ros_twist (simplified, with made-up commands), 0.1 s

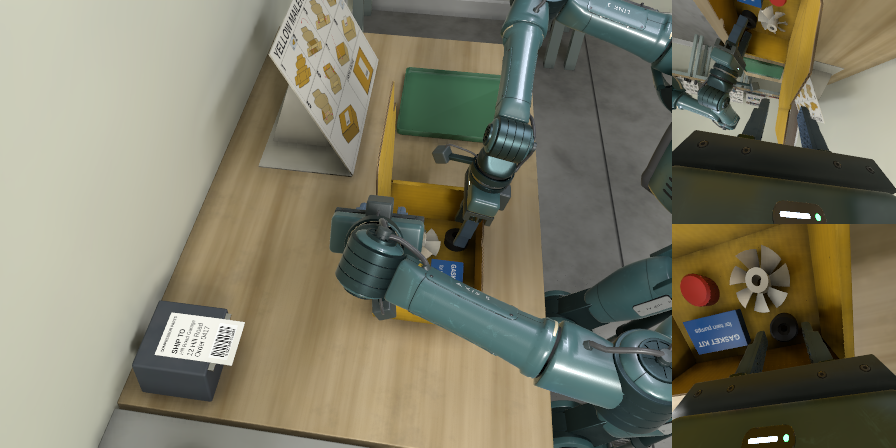R 429 16 43, 21 0 -98, 1 -100 0, 49. L 556 208 247, 2 -87 -49, 100 2 1, 40. Base. Camera 504 871 909, 12 -69 -72, -99 -17 0

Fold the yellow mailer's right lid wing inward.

right_twist: {linear: {x: -0.003, y: 0.002, z: 0.129}, angular: {x: 0.00, y: 0.00, z: 0.00}}
right_gripper: {position: 0.049}
left_twist: {linear: {x: 0.000, y: 0.000, z: 0.000}, angular: {x: 0.00, y: 0.00, z: 0.00}}
left_gripper: {position: 0.040}
cmd_vel: {linear: {x: 0.000, y: 0.000}, angular: {z: 0.00}}
